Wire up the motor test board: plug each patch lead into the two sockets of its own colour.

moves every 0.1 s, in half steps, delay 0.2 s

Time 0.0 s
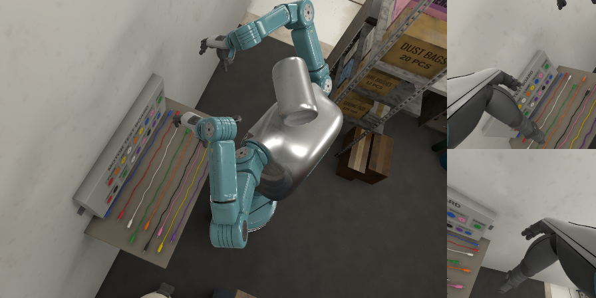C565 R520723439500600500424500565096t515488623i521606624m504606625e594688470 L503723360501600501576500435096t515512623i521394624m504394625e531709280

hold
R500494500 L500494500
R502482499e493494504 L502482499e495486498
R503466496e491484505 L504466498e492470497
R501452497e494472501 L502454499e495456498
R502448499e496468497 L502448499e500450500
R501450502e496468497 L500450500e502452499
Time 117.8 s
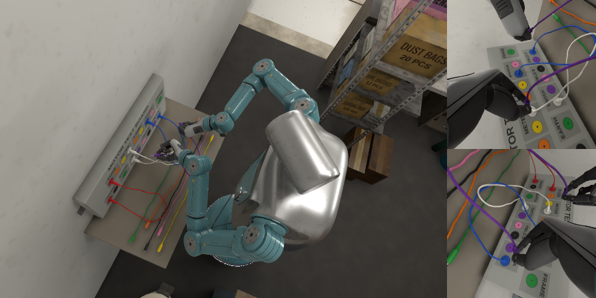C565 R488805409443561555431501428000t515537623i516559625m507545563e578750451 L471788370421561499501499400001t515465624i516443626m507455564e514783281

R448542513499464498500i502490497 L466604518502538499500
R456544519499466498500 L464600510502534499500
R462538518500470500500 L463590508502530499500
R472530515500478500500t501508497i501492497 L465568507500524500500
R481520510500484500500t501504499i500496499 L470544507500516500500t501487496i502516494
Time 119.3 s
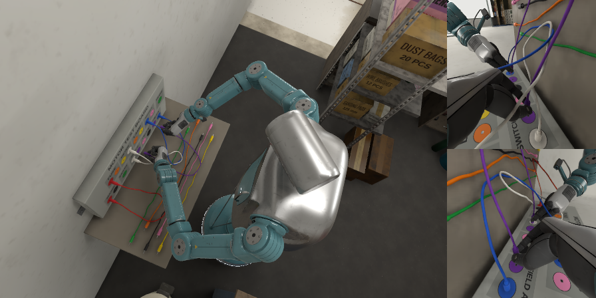C565 R472819413427562529463500407000t515537624i516560625m506544565e570750447 L458818378427562529463499407001t515466625i517444626m507456565e505775276

R480496508492500480500 L489504506500494500500
R482494509493502483500i501495499m500500501 L489502506500496500500
R486496507 L489500506
R488500504 L489498506
R492502502 L491500505
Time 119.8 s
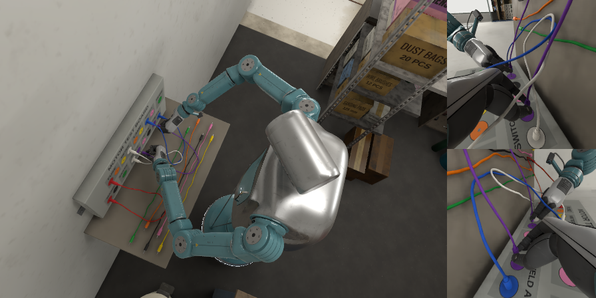C565 R468818415437573526462500407000t515536624i516559626m506544565e559738444 L455819379426562526467500406001t515466625i517444626m507456565e506776279

R495500503t500505499
hold
Ri500495498
Rt500506498i501493498m500500499
Rt500508497i501492497m500500498
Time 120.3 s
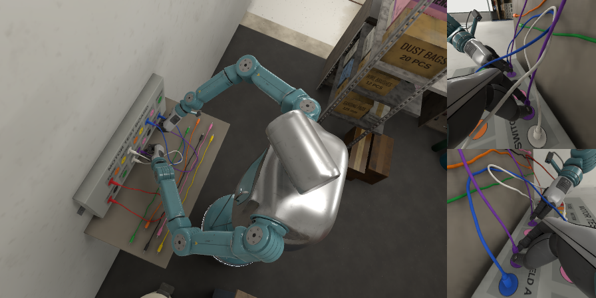C565 R466818415437573526462500407000t515537624i516559625m506544566e559738444 L454819380426562526467500406001t515466625i517444626m507456565e505775280

R496500502t501513495i502487495 L496500500t501488497i501512496
R494500501t501519492i503481492 L494500501m500499499
R492500502t502520492i504480492 L495500503t501487497i502513496m500499498
R493500504m500501499 L495500503t501487496i503514495
R491500505 L492500502t501484495i503516494
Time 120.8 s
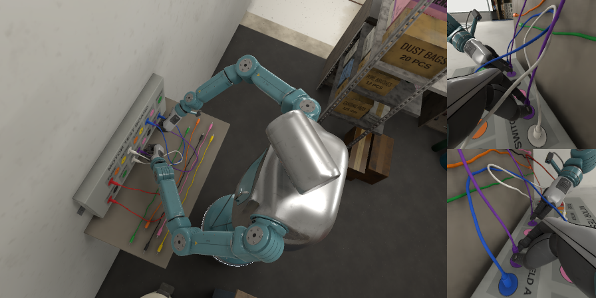C565 R466818415437573526462500407000t516538623i517558625m506544564e558738443 L453819380426562526467500406001t515466625i516444626m507455564e505774280

R492500502i498480491 L492500502t501482494i502519493m500500499
R490500503 L490500503t501480493i502520492
R488500504 L489502501t502478491i504522490
R486500507 L488502502t502476490i504524488
R489500508 L488500502i501524488
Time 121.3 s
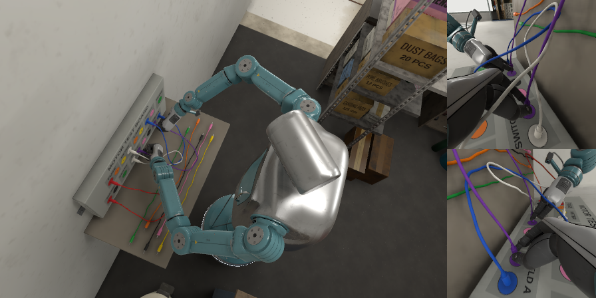C565 R465818416437573526462500407000t515538623i518558625m506545563e557738443 L452819380426562526466500406001t515466625i518445627m507455563e504773281

R489500508 Li502524489
Lt503476491
L489502501
hold
Ri502482492 Lt502478492i504523490
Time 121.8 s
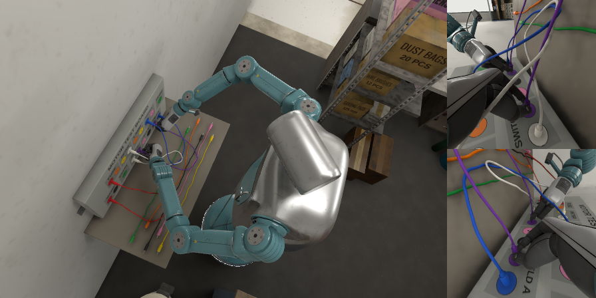C565 R465818416437574525463500407000t516538623i517557625m506545563e557738442 L451819381426562526466500406000t515465624i516445626m507455563e503773281

Rt501509497i501491497 L491500500t501489497i502511496
R494500505t500499500i501500500 L495500498t499500500i499500500
R500506500i501503501 L497502499t500501500i499499500
R504508498t500494501i500505501 L500502500t500501500i500499500
R511510494503500505500 L505502497t500502499i500499499
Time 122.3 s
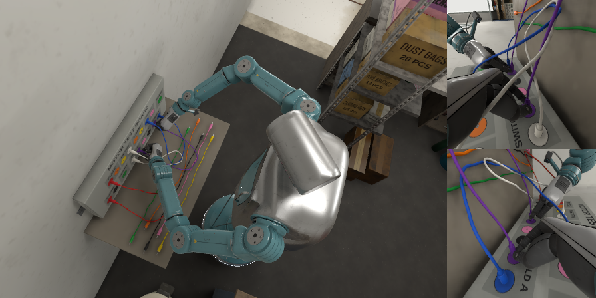C565 R464817416437573526462500407000t516540622i517555624m506545563e557738442 L451819380426562526466500406002t515466625i516443626m507455563e504773281

R520514492505498513500 L512502496500502500500t500503499i500497499
R527514491507498517500 L515502494500506500500t500504499i499496499
R527508491508500519500 L519502492502506499500t500502500
R520504494508500516500t501501500 L517502493502504499500t500499500i499497500m500502503
L509504495500502500500i500499500m500501504
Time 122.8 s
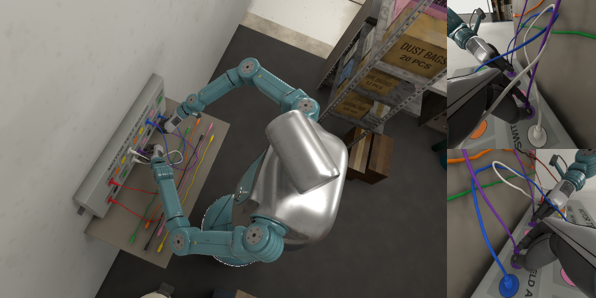C565 R468819414429565528463500407003t516535623i517560625m506545563e566748445 L454819380427562529464500407009t515471624i515439625m507455563e504774278

Rt500499500m500498503 Lt500498500m500501508
Rt499498501i499501500m500499503
Rt499497501m500499507 Lt500501500m500500507
Rt499502501i500497501m500500509 L498498501t500496500i500505500
Rt499504500i500496500 L496496500
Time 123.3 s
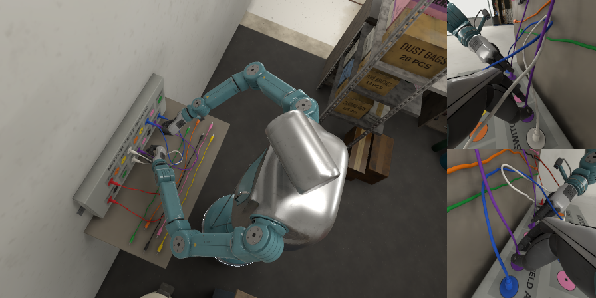C565 R469820414427562530463501407004t516533624i516561625m506544567e569751446 L455820379427562529463500407006t515469624i515438625m507457572e504774277

R499502498t499505500i500495500 L496496500i501505500
Rt500505500i500494500 Lt500497500i501505500
Rt500501500i500497500 L497500499t500497500i501505500
R498500501t501504499i501496498m500500499 Lt500499500
Rt501506498i501495497m500500497 Lt500496499i500505498
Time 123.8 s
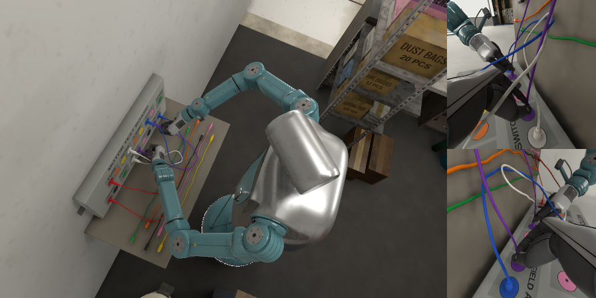C565 R469820414427562530463501407000t515537625i516557627m506544574e569751446 L455819379427562529463500407000t515465624i516444626m507457574e504774277

Lt500493498i501509497m500500497
R496498502t500507498i501493498m500500497 L494500501i501508497
R492496506m500500497 L490500503m500500497
R487494509m500500497 L484498504m500500497
R480492513t500508498i501492498m500500497 L477498503m500500497
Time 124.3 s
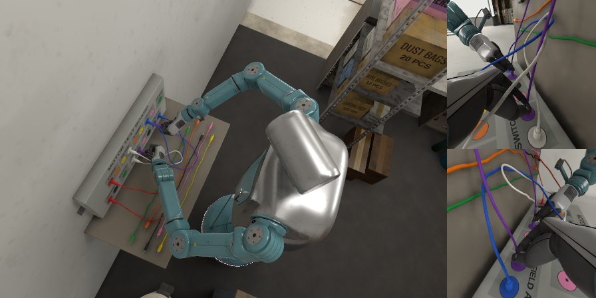C565 R469820414427562530463501407000t516538624i516556625m506544570e568750446 L455819379427562529463500407000t516464624i516446625m507457571e503773278

R473492517t499510497i501491497m500500497 L472498503
R466494522501502502500t499512496i501490497m500500497 L468498503
R466494522t499512496i501489496m500500497 L466498504
R473496521t499508498i501493498
Rm500500501
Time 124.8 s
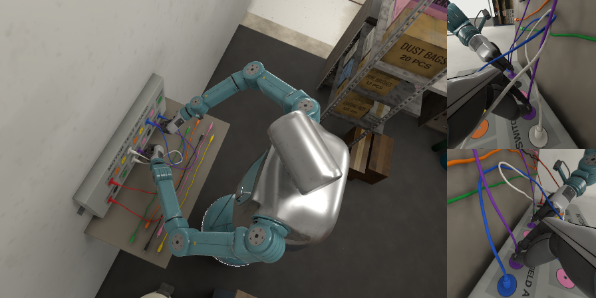C565 R468819415427563528464500407000t517538625i516555626m506544566e566749445 L451817380427561530463501407000t518462624i516446625m507456568e501770279

Lt500496499i501506498
Rm500500502 Lt500495499m500499499
R485496515501506502500t497506498i500495498m500500502 L504502495499498498500t500497499i501504498
R500494504501512502500t497499499i499502499m500499504 L525490491499492498500t500504500i500497500m500500502
R516490492501520502500t497493499i498508499m500500506 L545468483499484498500t499510501i499489501m499500505
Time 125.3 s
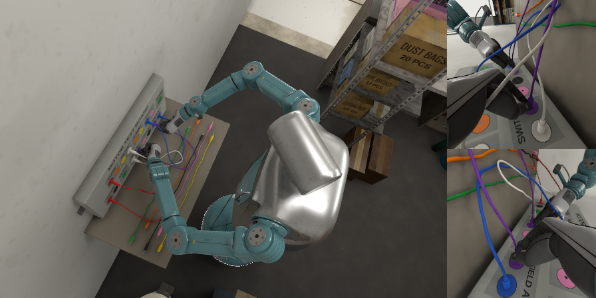C565 R467818415427563528464500407000t518538625i517555626m506544567e566749445 L450817380427561530463501407000t516460623i517448625m507456568e501770279

R531484482501528502500t498491500i499509500m500500505 L557438470502474499500t499511501i498487501m499500506
R542480476497532499500t499492500i499508500m500499503 L548414459502466499500m500500502
R537478481496534500500m500500502e519510506 L530402455501464497500m500500502
R532476488497534499500 L518402452503464496500
R528474490497534499500 L513406448503464496500
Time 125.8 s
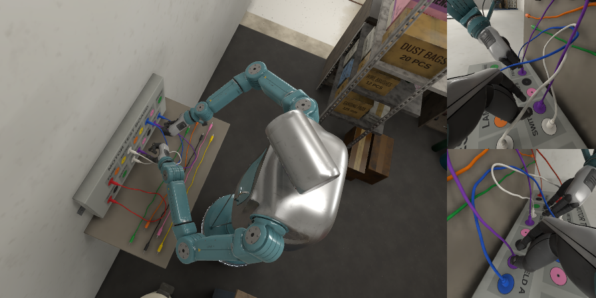C565 R475814411437563545442499419010t515529624i515565625m506543574e572752447 L462800371423563512485502401010t515471624i515436625m506456573e511780273

R530474493497536499500 L505422432501462497500
R530476498497536499500 L496446414501462497500
R530480502497534499500 L485472402501464497500
R531488507497534499500 L479490396501464497500
R533492512497534499500 L478500394501466497500
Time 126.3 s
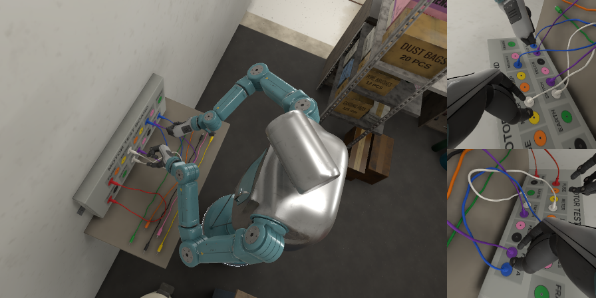C565 R483808411452565559421497439011t515528624i515565625m506544574e574754446 L463783353425565491515504401011t515471624i515435625m506456574e513782269

R534496514497536499500 L477500395501466497500
R532500515497536499500 L476500393500466496500
R528504515497534499500 L476500393500466496500
R525510514497534499500e490514485 L476504393501466497500
R521516514497534499500 L476506393501466497500
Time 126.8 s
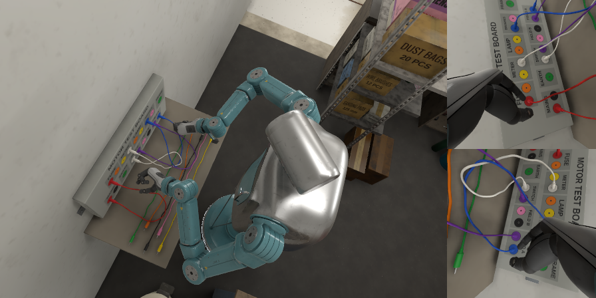C565 R493807415475568569405496470011t515528624i515566625m506544574e574759444 L456783321434568467548504412011t515471624i515435625m506456574e517782255

R515522510497534499500 L476524402501464497500
R512526510499536498500 L478548419501464497500
R508532507496536497500 L480574440501464497500
R504536507496534497500 L482594462501464497500
R498538505497534499500 L486606473501466497500
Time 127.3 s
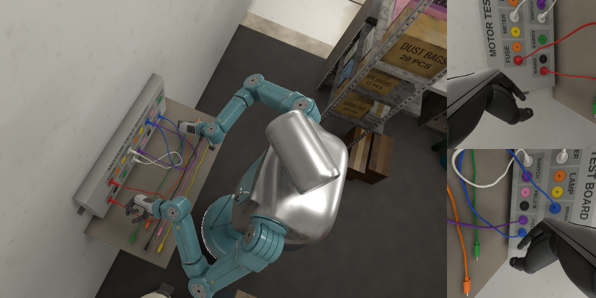C565 R498813418497569572400497498011t515528624i515566625m506544574e570765437 L451790298448570451571503430011t515471624i515435625m506456574e524783245

R498540505497534499500 L487610480501468497500
R497538504497530499500 L488604481501470497500
R499534503497526499500 L489594483501472497500
R499526503498520501500 L491574487501478497500
R499518503498514501500 L494550492502486499500
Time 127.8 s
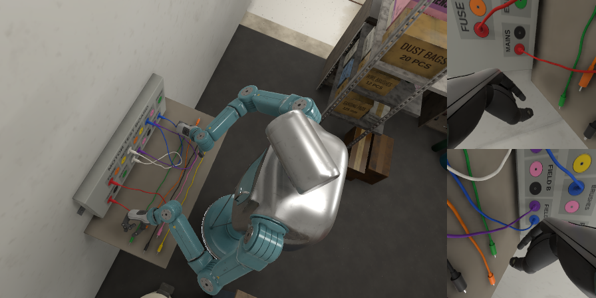C565 R499824419520572567405499530011t515528624i515566625m506544574e565772427 L448820290469571437590501457011t515471624i515435625m506456574e531789254

R498510501500508500500 L497526495500492500500
L499510498
L500502500
hold
hold
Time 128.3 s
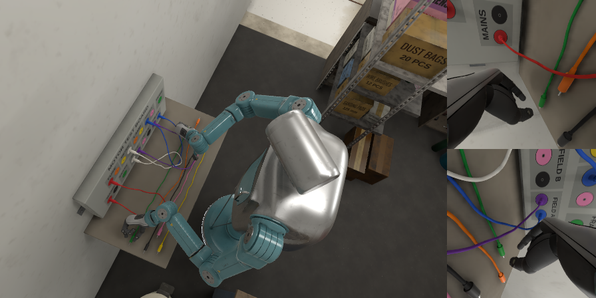C565 R499826419525572565407499537011t515528624i515566625m506544574e564773424 L447827289474572435593501463011t515471624i515435625m506456574e531790257

R500508500502500499500 L500508500498500501500
R500520500507500496500e492502489 L503520501494500501500
R501532497511498494500e487506480 L506534503488502504500
R499538498513498495500 L505540504487502505500
R502536499513498495500 L504536503489500506500
R500528500509500495500 L501526502491500505500
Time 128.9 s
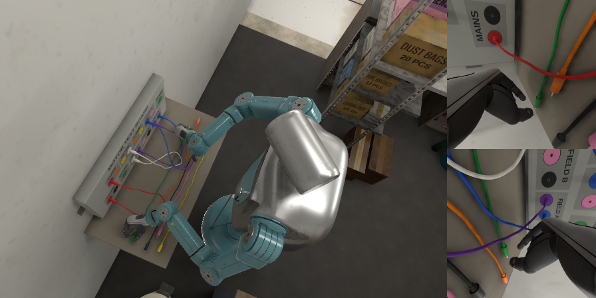C565 R499831419526567569407499536011t515528624i515566625m506544574e562774420 L448832289472567431593501463011t515471624i515435625m506456574e532791259

R499516498505500497500 L501516502
L501508502498500501500
L500502500498500501500
hold
Lt502500500
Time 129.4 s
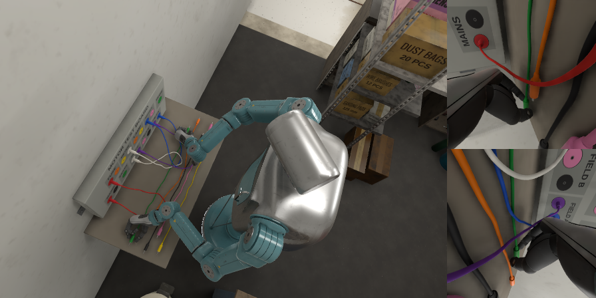C565 R499836419528562573407499536011t515528624i515566625m506544574e561776417 L448837289470562428593501463011t514471624i515435625m506456574e532792261

R500502500
R500504500
hold
Lt502501501
Lt503501501
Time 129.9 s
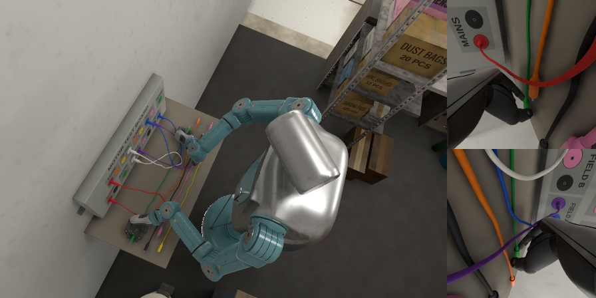C565 R499836419528562573407499536011t514528624i515566625m506544574e561776416 L448836289470562427593501463011t514471625i515435625m506456574e532792261

hold
Rt502500501i500501501 Lt503499500i500501500
R501504502t501505500i500496500 L499504498t501494500i500505500
R501506502 L499506498i501505500
Rt501506500i500494500 Lt501494500i501506500
Rt501505500 Lt501494500i501506500
Rt501505500i501494500 Lt501494500i501507500
Rt501506500i501492500 Lt501494499i501508499
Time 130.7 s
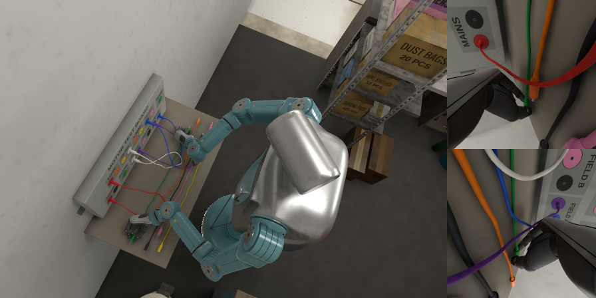C565 R499836419527562573407499536004t514534625i515563626m506544574e561776416 L448836289470562428593502463003t514465625i515439626m506456574e532791262

Rt501505500i501491499 L501508497t501497499i501506498
Rt501506500i502490499 Lt502493498i502510497m500501499
Rt501505498i502490497 Lt502489496i502514495m500500497
Rt502510497i503484496m500500498 Lt502487495i503516494
R505492502499498498500t502515495i503479494m500500497 L504490498t502487496m500500497e496496488
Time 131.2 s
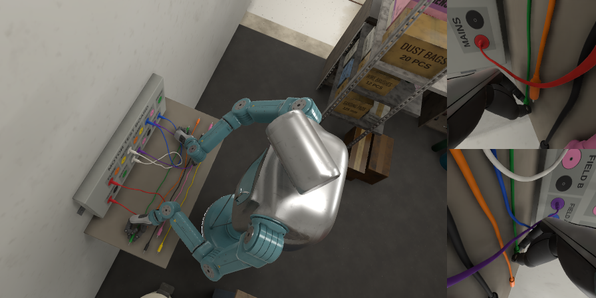C565 R499836419527562574407498536000t514537625i515560627m506544574e561776416 L448836289469562428593502462000t514463624i515441626m506456572e532791262

R507466501499494498500t502516495m500500497 L506464499501504497500m500500497
R506438499500484500500t501514496i503482495m500500497 L512428505499514498500t501489497i502513496m500500497
R510424497500474500500t501512497i502487496m500500497 L522406511499524498500t501492498i501509498m500500497
R518424495499466498500t501514496i502487496m500500497e524462567 L533400521500532500500i501508498m500500497
R522428495501464497500t502516495i502487495m500500497 L541402531500536500500t501491497i501509497m500500497
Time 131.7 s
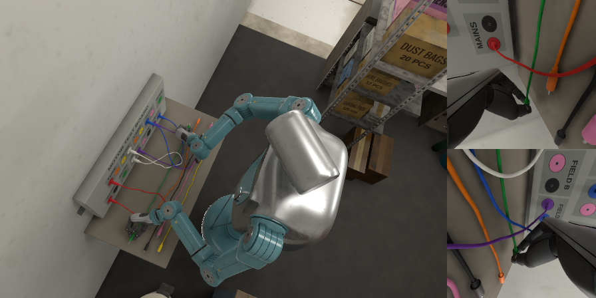C565 R500825419519562576403499525000t514534626i516555626m506544570e564772425 L450824291463562431589500454000t515464625i516442626m506456568e532790254

R524434494502462499500t502518494i502486495m500500497 L547408538498538501500t501489496i501511496m500500497
R524434494500464500500t502519494i502485495m500500497 L549410542498538501500t501488496i502512496m500500497
R527434495500464500500t502520494m500500497 L548414545500538500500t501487496i502513496e483484475
R527434495500464500500m500500497 L547416547500538500500t501486495i502514495m500499498e475484486
R524438494502464499500m500501498 L539424554498538501500e470486500
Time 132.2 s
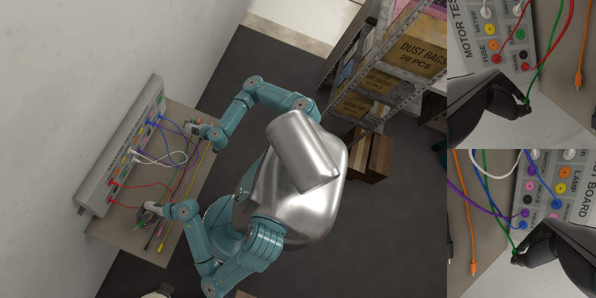C565 R505806417492562578400499491001t514533626i516554626m506544565e573762441 L462799301442562448567501426000t515464625i516442626m506456564e532786244

R521440496502464499500 L528434562498538501500
R512448501500462500500 L512452570500538500500
R504456507500462500500t502519494i502487495 L496470583500538500500t501490498i502510497
R492466511500464500500t502521494i502486495 L482486591500538500500t501493498i501507498m500501500
R482476514499464498500t502517495i502489496m500500499 L473498595500538500500t501492498m500501501
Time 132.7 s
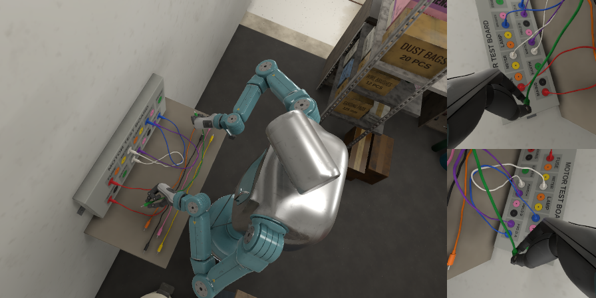C565 R508792417466561571409499457001t514533626i516554626m506545563e586749453 L467784320427562471538500407001t514464625i516443626m506455563e523783248

R469486518499462498500t502512497i502490497m500500501e536452522 L471514587500538500500t501491497i501508497m500501502
R458494524500462500500i502488496e529458516 L469530575500538500500t501489497i501510497m500500501
R450502529500462500500t502512497i502487496e516468510 L469554557500538500500t501488496i502511496m500500499
R443508530500462500500t501514496i502485495e505476506 L467574540502540499500t501488496i502512496
R442510531498462501500t502515496i503484495m500500499e490476503 L466590525501540497500t501487496i502514495
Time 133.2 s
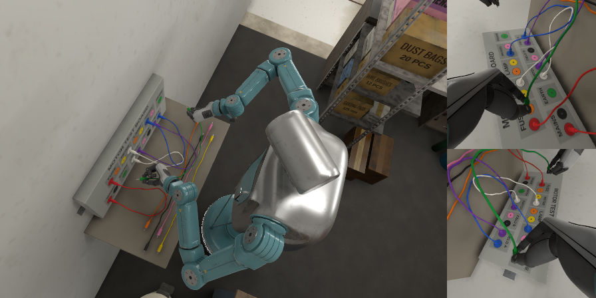C565 R499788422445562556429501430001t514535626i516556627m506545564e594738458 L459789342421561496504499400000t515464625i516442626m506455564e514780254

R439512530498462501500t502516495i503483494 L464600514500540500500t501486495
R442512528499464498500t502517495i503482494 L464598510500536500500m500499499
R449510522499468498500t502515495i502484494 L463586508500532500500t502487496
R458506520498476501500t501512497i501488496 L464564505500526500500
R471506513498482501500t501511497i501489497m500500501 L470542502500518500500
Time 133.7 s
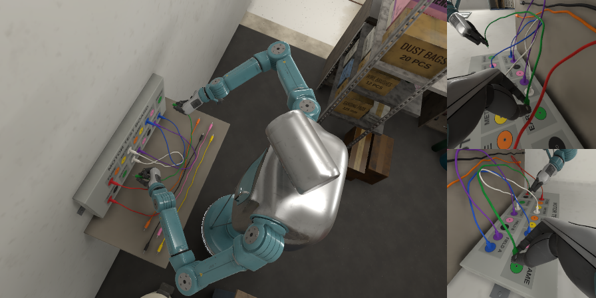C565 R483791428430562535455501411000t514535626i516556627m506545563e587729459 L451813348425562523471500404000t514464624i516442626m506455563e508773250

R486504507500490500500 L480522501
R495500503i502488496m500500502 L492508502501504497500t501488497i502513496
Lt501492498i502509497
Lt501493498i501508498m500501502
Lt501492498
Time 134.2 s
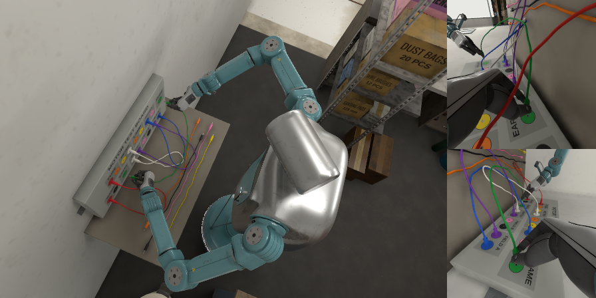C565 R479792430427562529463500407001t514535626i516556627m506545565e581724457 L446818349427562530463500407001t515464625i516442626m506454563e501766252

Lm500501502
Lm500500502
R498500501
R492500502499504498500 L494502501499500498500
R486500503499508498500 L488504504498502496500
R481500503498510496500 L485502506498502496500
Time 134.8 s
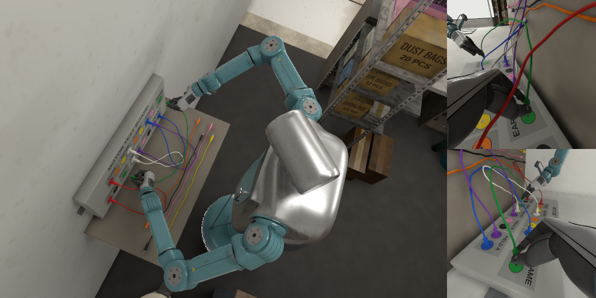C565 R478792431428562530461500408001t514535626i516556627m506545565e580724457 L446819349428563529462500407001t515464625i516442627m506455566e501766252

R482500505498508496500 L485500506498502496500
R486498503 L487500505
R489500506 L488500504
R490500503 L491500505
R492500502 L492500502
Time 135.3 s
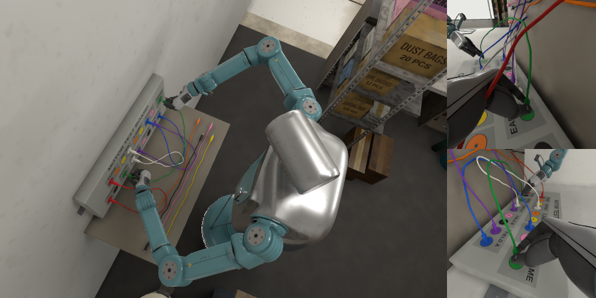C565 R474792432431564533457500410001t514535626i516556627m506545565e576724456 L442819350429564530461500408001t515464625i516442627m506455566e496761255

L496500500
hold
hold
R496500502 L496500502
R495500503t501514496i503484495 L495500503t501488497i502513496
